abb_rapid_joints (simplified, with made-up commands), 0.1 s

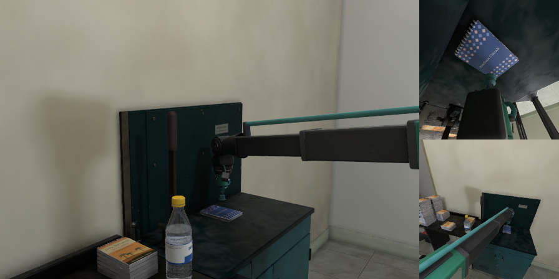R joints -19 81 252 252 0 -81 19, 966 323 62, 0 0 -100, 0 -100 0, 40. Torso joints 590. Camera -194 727 475, 94 -29 -16, -29 -96 0
MoveAbsJ [-19.4,81.1,251.6,251.6,0.1,-81.2,19.4], v10, fine, tool0;
g_MoveTo 40.0;
Set_torso [590.4];

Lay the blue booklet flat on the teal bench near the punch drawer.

MoveAbsJ [-19.3,81.0,252.1,252.1,0.1,-81.1,19.4], v20, fine, tool0;
